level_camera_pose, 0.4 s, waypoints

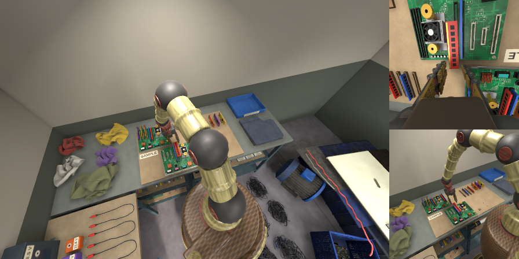R -155 966 592, 16 99 6, -94 17 -30, 43. Base. Camera 1045, 0 81 59, 100 0 0
R461742398516599506406517470043 B500500500

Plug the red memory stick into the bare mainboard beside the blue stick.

R462747399514599506406515470043
